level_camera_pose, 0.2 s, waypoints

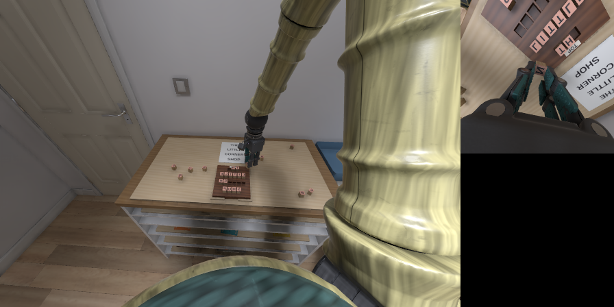R 101 515 533, 0 100 0, -39 1 92, 19. Head -22 41. Camera 620, 0 66 75, 100 0 0
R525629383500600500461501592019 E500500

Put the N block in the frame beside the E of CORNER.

R513629373499600500484500599000 E501500
